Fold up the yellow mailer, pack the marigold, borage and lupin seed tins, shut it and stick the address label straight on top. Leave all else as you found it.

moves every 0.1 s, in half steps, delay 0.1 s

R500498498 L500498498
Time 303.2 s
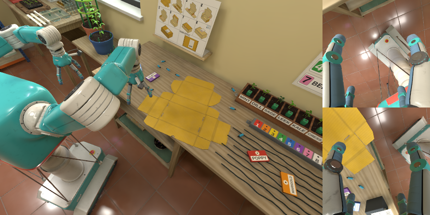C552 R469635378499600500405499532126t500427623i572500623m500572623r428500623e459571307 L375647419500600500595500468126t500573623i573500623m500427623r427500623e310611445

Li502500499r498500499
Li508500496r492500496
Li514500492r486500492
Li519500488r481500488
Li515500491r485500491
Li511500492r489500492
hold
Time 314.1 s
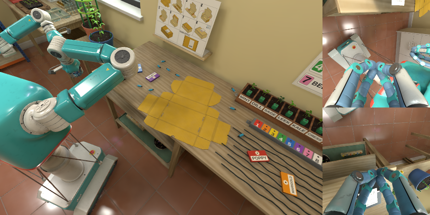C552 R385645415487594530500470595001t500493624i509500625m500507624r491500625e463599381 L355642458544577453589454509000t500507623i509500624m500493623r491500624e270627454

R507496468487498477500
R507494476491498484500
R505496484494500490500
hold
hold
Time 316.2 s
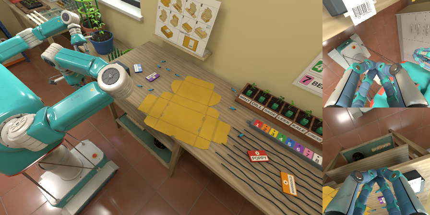C552 R403645390510598519527479594001t500493624i509500625m500507624r491500625e462593345 L389643448526577441586454479000t500507623i509500624m500493623r491500624e309627472

L502498498 B499480431
B499478429
B499475429
B499472424
B500469421
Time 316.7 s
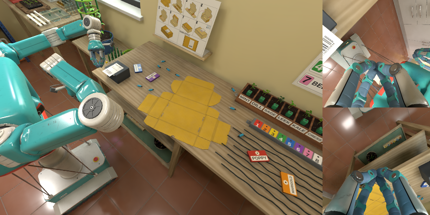C552 R412645370515598516553479582001t500493624i509500625m500507624r491500625e454593307 L416642430508577436577454455000t500507623i509500624m500493623r491500624e349627476

B502467417
R500498498 B504464415
L502498498 B505461421
B506458433
B507454439
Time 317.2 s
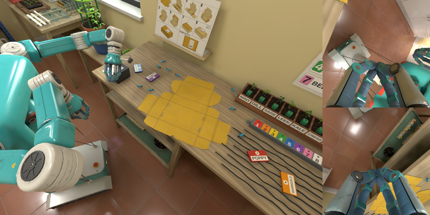C552 R416645346519598510576479561001t500493624i509500625m500507624r491500625e437593276 L438643402488577437559454433000t500507623i509500624m500493623r491500624e386627468

B506452440
B505449438
B505446441
B505443443
B505441444
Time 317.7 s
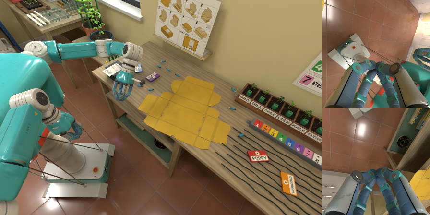C552 R414645325521598504591479535001t500493624i509500625m500507624r491500625e413593251 L452642371469577444535454418000t500507623i509500624m500493623r491500624e423627450

B504438446
B504435450
B503433454
B502430456
B502428460
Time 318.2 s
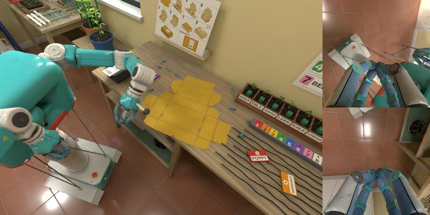C552 R409645306521598498597479508001t500493624i509500625m500507624r491500625e387593236 L458643340454577455511454412000t500507623i509500624m500493623r491500624e452627424

B502425464
B502423468
B501421472
B500419477
B499417482
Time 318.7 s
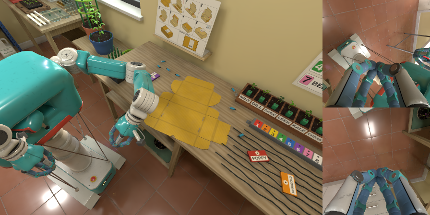C552 R401645292520598493597479485001t500493624i509500625m500507624r491500625e362593228 L457643313445577466491454412000t500507623i509500624m500493623r491500624e471627395

B499415487
B499414492
B498412498
B497411503
R498496502 B497410509
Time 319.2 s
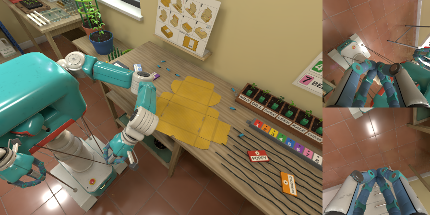C552 R397645286519598491594479475001t500493624i509500625m500507624r491500625e353593227 L455643301442577473481454413000t500507623i509500624m500493623r491500624e477627382

L498496504 B496410511
B496409512
B500410504
B508412480
B522413502
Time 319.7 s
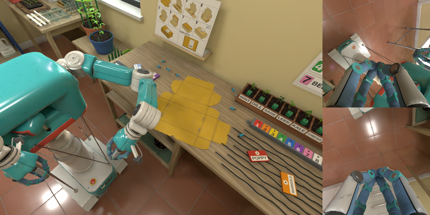C552 R397644285520598490594478474001t500493624i509500625m500507624r491500625e352593224 L455642299442576473480454414000t500507623i509500624m500493623r491500624e480627376

B531415521
B537416523
R494496500500500500500 B545417524
B551418524
B556419524
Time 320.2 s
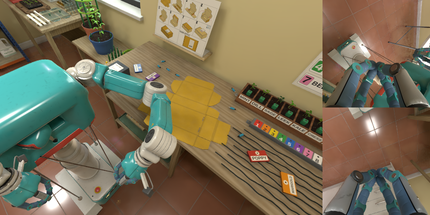C552 R411645270519598490594479472001t500493624i509500625m500507624r491500625e366593212 L469642284441577474478454414000t500507623i509500624m500493623r491500624e495627364

R500498502 B559420524
B562422524
B564423524
L500498502 B565424524
B563425524
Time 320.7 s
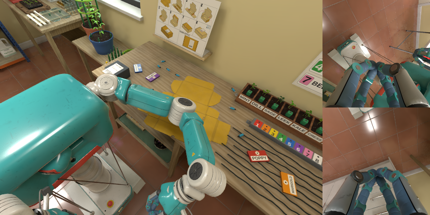C552 R443645246519598490594479472001t500493624i509500625m500507624r491500625e400593186 L501643260441577474479454414000t500507623i509500624m500493623r491500624e528627338

B560426524
B557427524
B551428524
B545429524
B538430524
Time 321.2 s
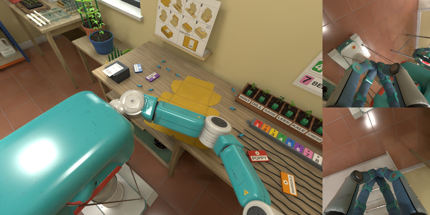C552 R467645227519598490594479472001t500493624i509500625m500507624r491500625e420593170 L525643241441577474479454414000t500507623i509500624m500493623r491500624e549627322

B530430524
B520431524
B511431524
hold
hold
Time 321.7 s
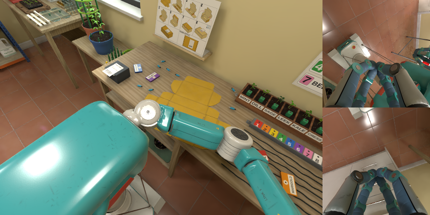C552 R479645217519598490594479472001t500493624i509500625m500507624r491500625e433593160 L537643231441577474479454414000t500507623i509500624m500493623r491500624e562627312

hold
hold
hold
L500498498
hold
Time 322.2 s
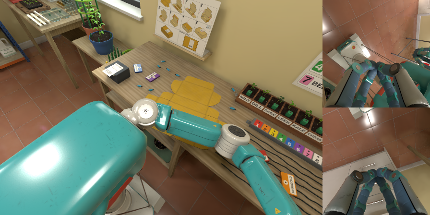C552 R479645217519598490594479473001t500493624i509500625m500507624r491500625e433593159 L536642231441577474479454414000t500507623i509500624m500493623r491500624e561627312

hold
hold
hold
L498498498 B501500503
B501498523
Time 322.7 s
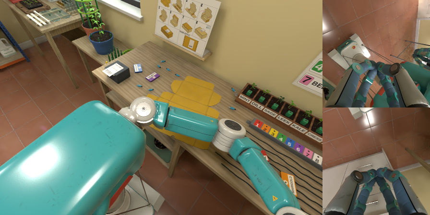C552 R481645219519598491595479477001t500493624i509500625m500507624r491500625e439593159 L539642236443577471483454413000t500507623i509500624m500493623r491500624e559627318

R510500506 B497498524
B494499514
L486488499 B496499522
B497500533
L506502502 B498501541
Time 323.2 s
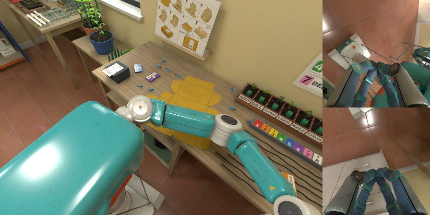C552 R486645223520598493596479484001t500493624i509500625m500507624r491500625e448593159 L542642243445577467489454412000t500507623i509500624m500493623r491500624e557627326

B499502545
R498496502 B500504550
B500506555
R502498500 L502498500 B501507560
B501509564
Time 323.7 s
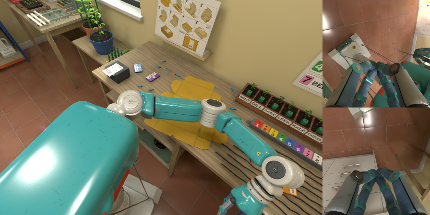C552 R496645232521598496598479501001t500493624i509500625m500508624r491500625e470593163 L548642262452577458505454411000t500507623i509500624m500493623r491500624e547627346

L500498502 B500512566
B500514569
B501517574
R502498502 L502498502500498500500 B502519578
B502522579
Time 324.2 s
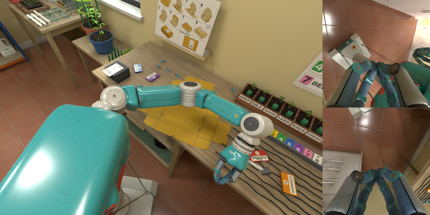C552 R508645248521598502594479527001t500493624i509500625m500507624r491500625e500593174 L549642290464577447528454416000t500507623i509500624m500493623r491500624e527627372

B502525575
B502528573
B502531573
B502534572
B502537569
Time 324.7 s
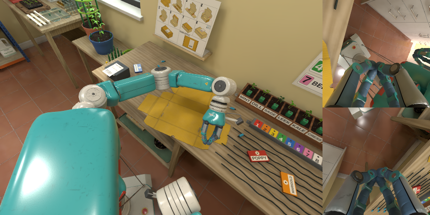C552 R518645271519598509580479556001t500493624i509500625m500507624r491500625e534593199 L544642325484577438554454430000t500507623i509500624m500493623r491500624e496627395

B502540561
B501543556
R498498500 B501546554
B501549549
B500552547
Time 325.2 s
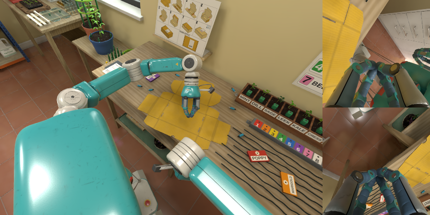C552 R521645298515598515557479579001t500493624i509500625m500507624r491500625e562593239 L528642358506577436575454452000t500507623i509500624m500493623r491500624e456627408

B499554542
B499557536
B499560532
B498562528
B497564522
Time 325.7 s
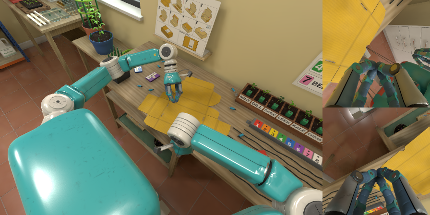C552 R519645317512598518538479590001t500493624i509500625m500507624r491500625e572593268 L512642376520577439584454470000t500507623i509500624m500493623r491500624e432627409

L500496498500502500500 B497566514
B497568511
L498496496 B497568512
B496569516
L498498500 B497569519
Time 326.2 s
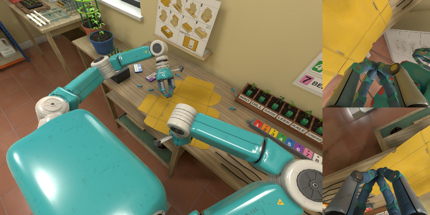C552 R518645322511598518532479592001t500493624i509500625m500507624r491500625e574593273 L507642380523577440585454474000t500507623i509500624m500493623r491500624e428627408

hold
hold
hold
hold
hold
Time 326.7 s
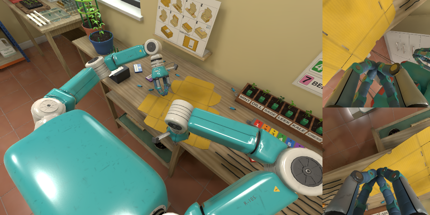C552 R517645324510598518529480593001t500493624i509500625m500508624r491500625e574593277 L504643383525576440586454477000t500507623i509500624m500493623r491500624e424627408

hold
hold
hold
hold
R502496494 L502496492
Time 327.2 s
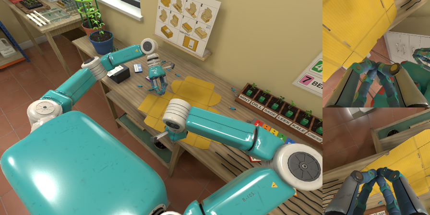C552 R514645327509598519525479595001t500493624i509500625m500508624r491500625e574593283 L499643385528576442587454481000t500507623i509500624m500493623r491500624e418627406

R498496494 L498494494 B502499514
B514496538
R495500512 L495504516 B527497520
B533496506
B530496482
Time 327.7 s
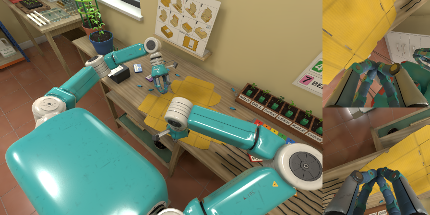C552 R517645331509598519526479594001t500493624i509500625m500508624r491500625e576593286 L502643389527577442587454480000t500507623i509500624m500493623r491500624e421627411

B516495487
hold
hold
hold
hold
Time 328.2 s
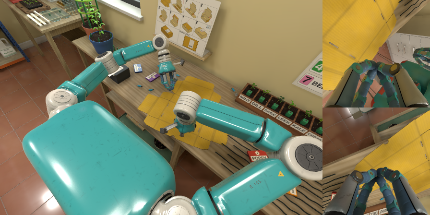C552 R523645334510598519530479593001t500493624i509500625m500508624r491500625e580593288 L510642393525577441586454477000t500507623i509500624m500493623r491500624e431627418

hold
R496496496
hold
hold
R516504509498496500500 L491510512508492508500 B500500500
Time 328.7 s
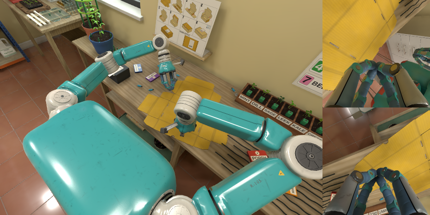C552 R523645334510598519529479593001t500493624i509500625m500508624r491500625e580593288 L510642393525577441586454477000t500507623i509500624m500493623r491500624e430627418

R535512520498490498500 L483524523515484517500
R561524533496484498500 L474544541525472527500
R580530546494478498500 L463562556534460534500
R590534552494476498500 L459570564542452536500
R592536552494476498500 L459572566545448532500
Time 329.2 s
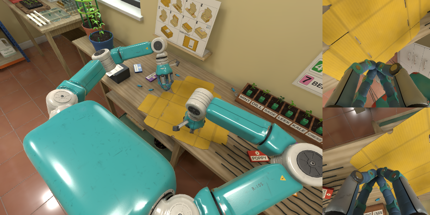C552 R535650342509598517518482597001t500493624i509500625m500508624r491500625e584599284 L505653402519590460596475490000t500507623i509500624m500493623r491500624e425624420

R592536550494474498500 L461570564543448526500
R590536550494474498500 L461568560541452520500
R590534552494474498500 L470564545533464514500
R590534552494474498500e495522522 L481560527524476507500
R590534550496474498500e493522526 L491550512512488503500
